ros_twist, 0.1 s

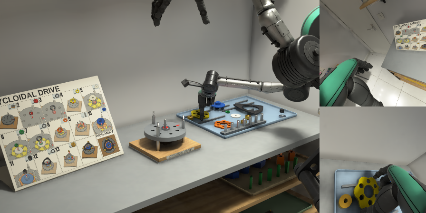R 392 -635 823, 6 -12 -99, -5 -99 11, 55, tips 15 -2 124, 15 93 126, 7 44 69, -10 41 61, -21 39 55. L 540 188 1366, 0 1 -100, -100 0 0, 96, tips 15 12 123, 21 -106 124, 4 -106 125, -13 -107 122, -28 -104 102. Base. Camera 624 1385 1572, -3 -94 -34, -100 3 0

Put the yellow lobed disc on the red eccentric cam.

right_twist: {linear: {x: 0.000, y: 0.001, z: 0.006}, angular: {x: 0.00, y: 0.00, z: 0.00}}
right_gripper: {position: 0.040}
right_thumb: {thumb_x: 0.000, thumb_y: 0.000, thumb_z: 0.000}
right_index: {index_x: 0.000, index_y: 0.000, index_z: 0.000}
right_middle: {middle_x: 0.000, middle_y: 0.000, middle_z: 0.000}
right_ring: {ring_x: 0.000, ring_y: 0.000, ring_z: 0.000}
right_little: {little_x: 0.000, little_y: 0.000, little_z: 0.000}
left_twist: {linear: {x: 0.000, y: 0.000, z: 0.000}, angular: {x: 0.00, y: 0.00, z: 0.00}}
left_gripper: {position: 0.096}
left_thumb: {thumb_x: 0.000, thumb_y: 0.000, thumb_z: 0.000}
left_index: {index_x: 0.000, index_y: 0.000, index_z: 0.000}
left_middle: {middle_x: 0.000, middle_y: 0.000, middle_z: 0.000}
left_ring: {ring_x: 0.000, ring_y: 0.000, ring_z: 0.000}
left_little: {little_x: 0.000, little_y: 0.000, little_z: 0.000}
cmd_vel: {linear: {x: 0.000, y: 0.000}, angular: {z: 0.00}}
